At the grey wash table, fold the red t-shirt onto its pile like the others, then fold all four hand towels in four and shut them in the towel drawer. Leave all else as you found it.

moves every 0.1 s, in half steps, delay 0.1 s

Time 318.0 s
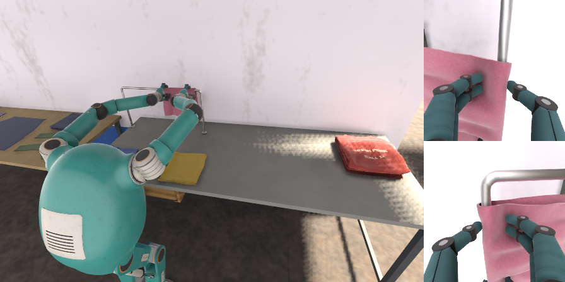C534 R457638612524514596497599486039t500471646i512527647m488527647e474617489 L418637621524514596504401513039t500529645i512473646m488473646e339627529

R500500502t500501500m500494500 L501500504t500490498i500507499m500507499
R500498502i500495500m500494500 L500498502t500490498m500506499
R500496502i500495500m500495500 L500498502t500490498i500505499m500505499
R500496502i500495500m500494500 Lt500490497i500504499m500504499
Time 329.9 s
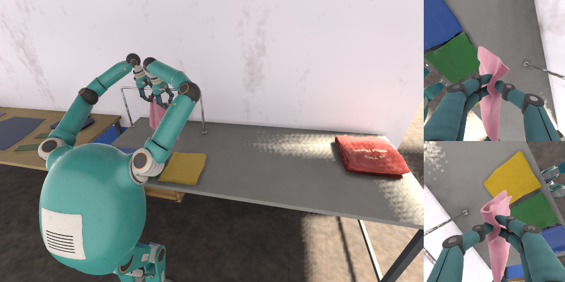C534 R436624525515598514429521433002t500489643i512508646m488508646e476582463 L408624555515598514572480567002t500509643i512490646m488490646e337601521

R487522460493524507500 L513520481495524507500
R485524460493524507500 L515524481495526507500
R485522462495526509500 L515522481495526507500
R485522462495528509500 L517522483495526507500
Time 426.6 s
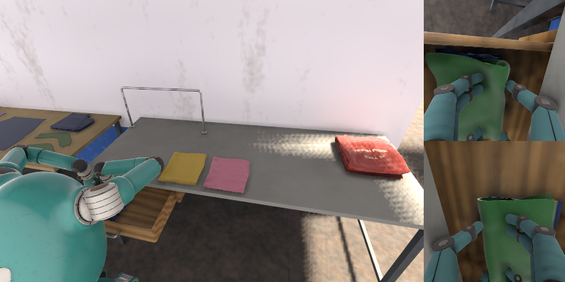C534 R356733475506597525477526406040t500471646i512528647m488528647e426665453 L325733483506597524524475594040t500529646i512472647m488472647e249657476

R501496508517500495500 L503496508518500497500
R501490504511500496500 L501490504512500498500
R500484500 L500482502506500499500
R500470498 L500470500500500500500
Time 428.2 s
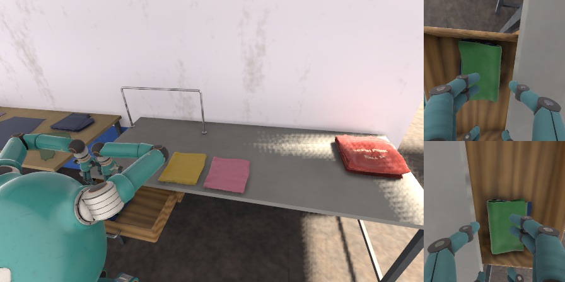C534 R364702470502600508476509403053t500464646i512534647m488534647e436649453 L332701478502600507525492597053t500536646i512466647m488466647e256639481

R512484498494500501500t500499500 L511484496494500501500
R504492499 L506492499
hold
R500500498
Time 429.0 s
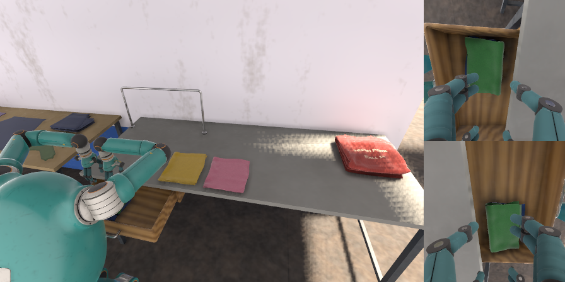C534 R365700470502600506476506403055t500463646i512535647m488535647e437648452 L334699478502600505525495597055t500537646i512465647m488465647e258638482

B500488500
B500483500
B500479501
B500476501
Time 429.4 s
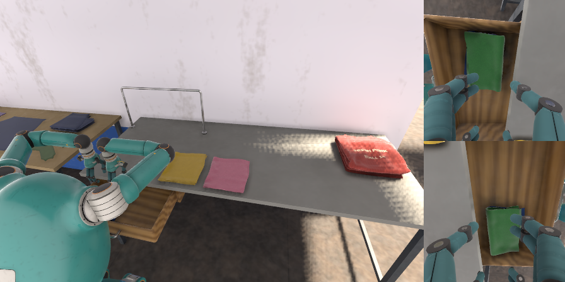C534 R372700468502600506476506403055t500463646i512535647m488535647e444648451 L340699476501600505525495597055t500537646i512465647m488465647e265638480

B501473501
B501470500
R502500502 B500467500
B500465501
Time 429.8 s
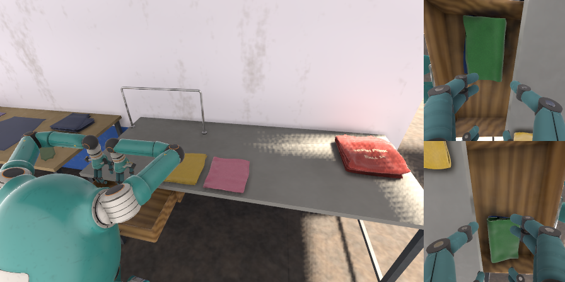C534 R387700465502600506476506403055t500463646i512535647m488535647e457648448 L355699472501600505525495597055t500537646i512465647m488465647e277638477

B500464501
B500464501
B501464501
B501464501
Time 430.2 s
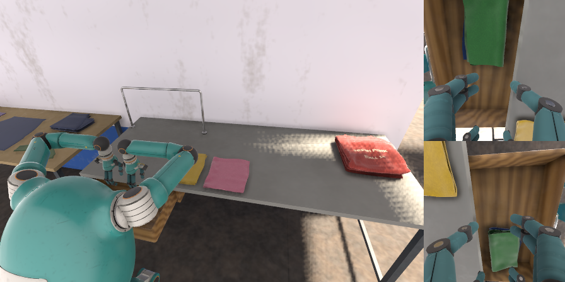C534 R402700461501600506477506403055t500463646i512535647m488535647e472648444 L370699469501600505524495597055t500537646i512465647m488465647e293638473

B500465500
B500467500
B500470501
B500473501
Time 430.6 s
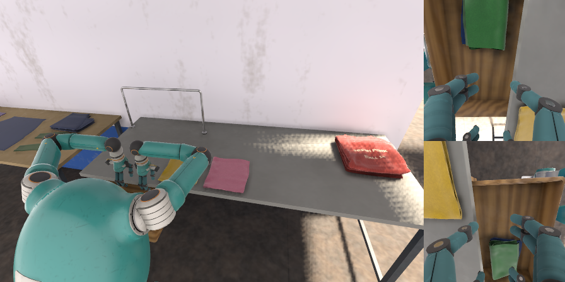C534 R416700458501600506477506403055t500463646i512535647m488535647e486648441 L384699465501600505524495597055t500537646i512465647m488465647e307638469

B501476501
B501480500
B500484500
B500488500
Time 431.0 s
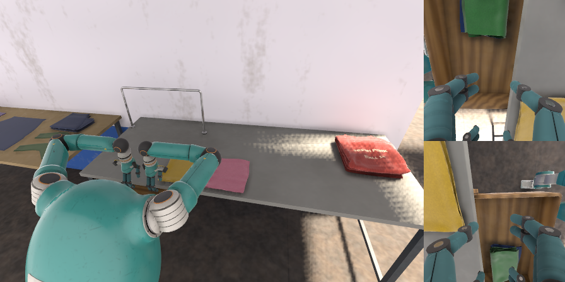C534 R424700456501600506477506403055t500463646i512535647m488535647e495648439 L393699463501600505524495597055t500537646i512465647m488465647e316638467

B500493500
hold
hold
hold
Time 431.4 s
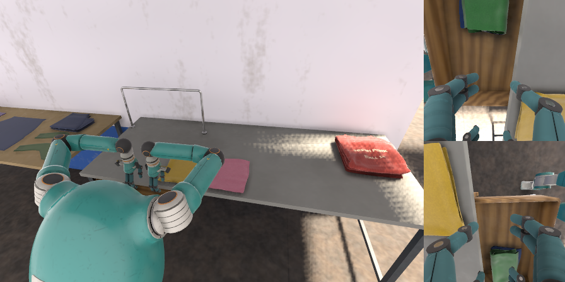C534 R425700456501600506477506403055t500463646i512535647m488535647e497648438 L393699463501600505524495597055t500537646i512465647m488465647e318638467

R505498505 L505498507
R515494514t500498500i500502500m500502500 L515494514t500501500i500498500m500498500
R527490528498500500500 L527492528498500500500
R537488540t500497500i500503500m500503500 L537490540t500503500i500497500m500497500
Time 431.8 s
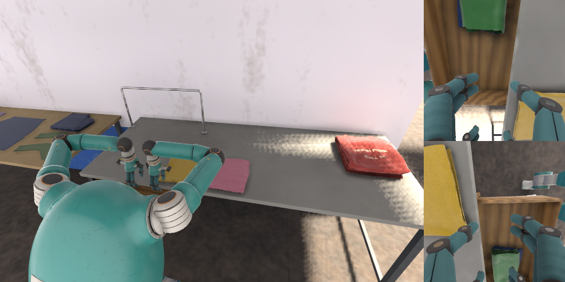C534 R429698460501600505477505403057t500462646i512537647m488537647e499647438 L398698468501600504524496597057t500537646i512464647m488464647e320638468

R548490553498502500500i500502500 L545488551498500500500
R553490558498502500500t500497500i500503500m500503500 L551490558498500500500t500503500i500497500m500497500
R553490560496500501500t500498500 L551492560498500500500
R551494560t500498500i500503500m500503500 L549494560t500503500i500497500m500497500
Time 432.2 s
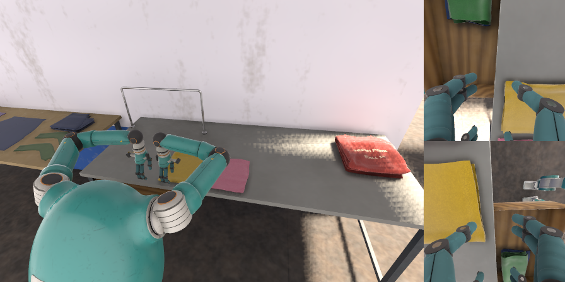C534 R439696471501600502476503403062t500460646i512539647m488539647e504645435 L407696479501600502524498597062t500540646i512461647m488461647e332639472

R551496560498500500500i500502500m500502500 L549498560500500500500t500502500m500498500
R551500560t500498500i500502500m500502500 L549500562498500500500t500502500i500498500m500498500
R549504562500502500500 L549504562
R548506563t500498500m500502500 L547508561t500502500i500498500m500498500
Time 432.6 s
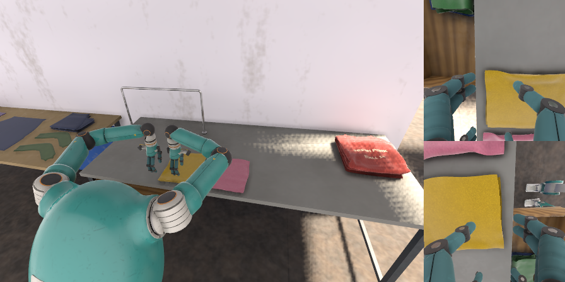C534 R451696486500600501475501403066t500458646i512541647m488541647e505645435 L420696494500600500524500597066t500542646i512459647m488459647e345640474

R548510563500500500500i500501500 L545512561
R547514561i500502500 L546514563500500500500
R542514556t500499500 L543516558
R535514549500500500500i500501500 L535514549
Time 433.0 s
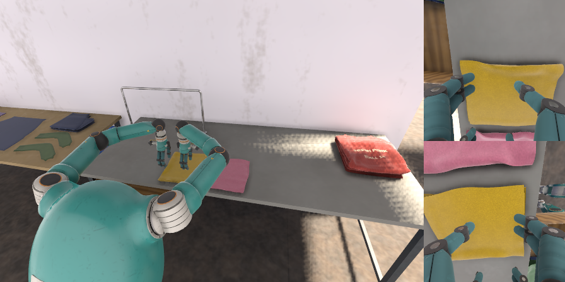C534 R460699498500600500476500403068t500457646i512542647m488542647e502645436 L428699506500600500524500597068t500543646i512458647m488458647e361641473

R524512534 L522512535
R514506522 L514506520
R506502511 L508502509
L503500504500500500500
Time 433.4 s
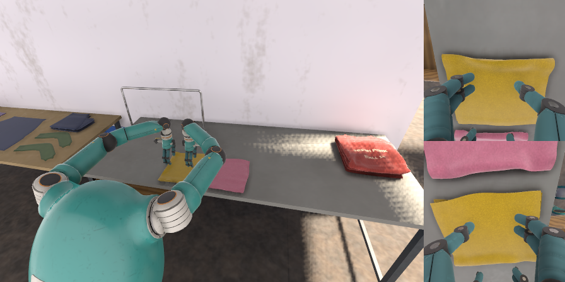C534 R464700504500600500476500403069t500456645i512543647m488542647e499645438 L432700511500600500524500597068t500543646i512458647m488458647e368642472

hold
hold
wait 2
R502504502500498500500 L502506500500498500500
R505510503500496500500 L504512499500496500500
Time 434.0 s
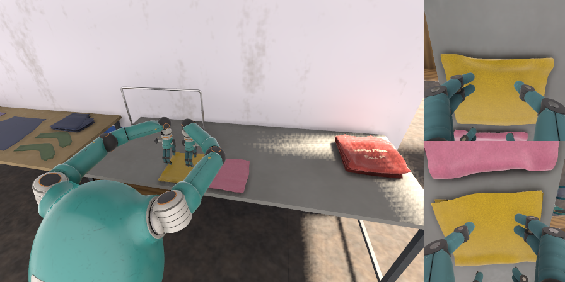C534 R464701504500600500476500403069t500456645i512543647m488542647e499646438 L432701511500600500524500597068t500543646i512458647m488458647e368642472

R507520505500494500500 L506520499500494500500
R507526507500494500500 L508526499500494500500
R505530505500494500500 L506530499500494500500
R503532504500496500500e496508501 L502532500500494500500
